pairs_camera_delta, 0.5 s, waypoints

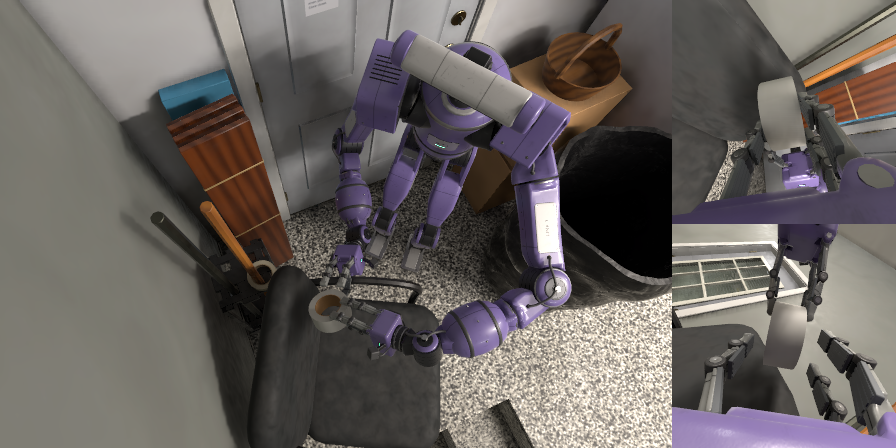R 4 205 1236, -29 66 -70, -25 -75 -61, 86. L 26 259 1162, -80 -19 56, -25 -75 -61, 49. Camera 2164, 0 -37 -93

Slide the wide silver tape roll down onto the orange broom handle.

R: position x=-4 y=+10 z=-9 rotation rx=+0.0 ry=-0.5 rz=+0.2 grip=-40 | L: position x=+0 y=+0 z=-1 rotation rx=+0.1 ry=-0.2 rz=+0.1 grip=-9
